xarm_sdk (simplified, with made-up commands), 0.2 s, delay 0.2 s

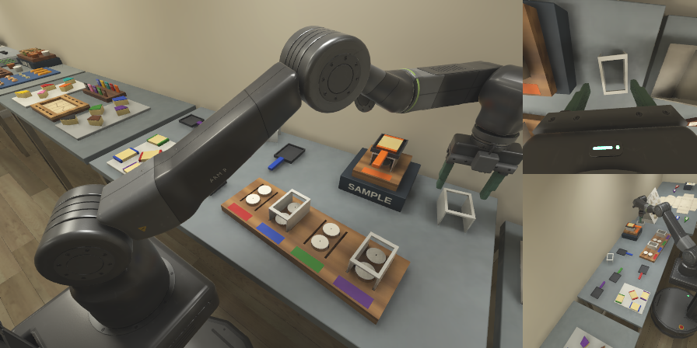R 640 -470 96, -1 0 -100, 17 -99 0, 75. Base. Camera 26 -385 512, 60 50 -62, 60 -80 -5
arm.set_servo_cartesian([640.3, -470.1, 95.6, -179.7, 0.3, 9.5])
arm.set_gripper_position(578)
base.move(0.0, 0.0, 0.0)

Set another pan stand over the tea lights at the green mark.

arm.set_servo_cartesian([654.5, -476.6, 82.1, -180.0, 0.0, 10.2])
base.move(0.1, 0.0, 0.0)
